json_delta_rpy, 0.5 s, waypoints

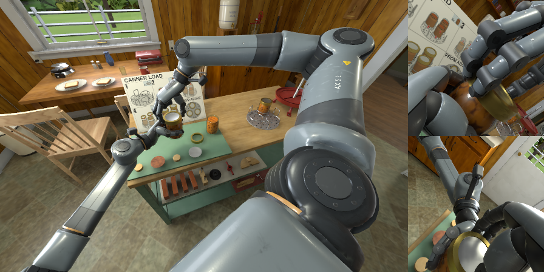R 527 -204 235, -1 1 -100, 24 97 1, 64, tips 17 6 123, 27 86 124, 6 86 125, -14 43 56. L 515 -224 179, -44 -89 -12, -90 44 4, 44, tips 17 -17 122, 26 -78 124, 6 -77 125, -16 -82 121. Base. Head -37 46. Camera 115 -49 564, 55 -42 -72, -60 -80 0

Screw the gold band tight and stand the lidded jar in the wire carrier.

{"right": {"position": {"x": -0.9, "y": -0.2, "z": -0.7}, "rotation": {"roll": -0.1, "pitch": 0.5, "yaw": -49.7}, "grip": 0.51, "thumb": {"thumb_x": 2.3, "thumb_y": 26.7, "thumb_z": -3.0}, "index": {"index_x": -1.0, "index_y": -14.3, "index_z": -0.9}, "middle": {"middle_x": 0.0, "middle_y": -14.3, "middle_z": -2.1}, "ring": {"ring_x": 0.2, "ring_y": -0.4, "ring_z": 0.4}}, "left": {"position": {"x": 0.4, "y": 1.5, "z": 0.5}, "rotation": {"roll": 0.3, "pitch": -0.2, "yaw": 0.3}, "grip": 0.31, "thumb": {"thumb_x": 3.1, "thumb_y": -26.9, "thumb_z": -5.7}, "index": {"index_x": -1.9, "index_y": 19.8, "index_z": -2.8}, "middle": {"middle_x": 0.0, "middle_y": 9.6, "middle_z": -2.4}, "ring": {"ring_x": -0.1, "ring_y": 4.9, "ring_z": -0.5}}}
